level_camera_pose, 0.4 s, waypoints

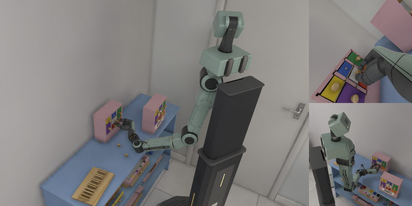R -158 1239 1523, -90 0 44, 44 -1 90, 4, tips 20 39 148, 21 71 150, 8 54 75, -14 52 67. Base. Camera 1375, 4 57 82, 100 -8 0
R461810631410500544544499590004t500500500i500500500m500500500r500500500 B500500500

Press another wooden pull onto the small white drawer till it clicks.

R459810632410501544544499590000t502514496i502486496r500499501
